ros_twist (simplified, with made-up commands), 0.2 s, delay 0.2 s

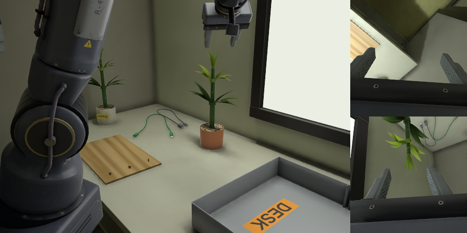R 490 -433 1031, 68 20 -70, -29 96 -1, 60. L 344 206 1030, 0 0 -100, 0 100 0, 110. Base. Camera -330 -507 1110, 91 23 -34, 23 -97 -2

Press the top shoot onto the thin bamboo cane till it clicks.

finished: true
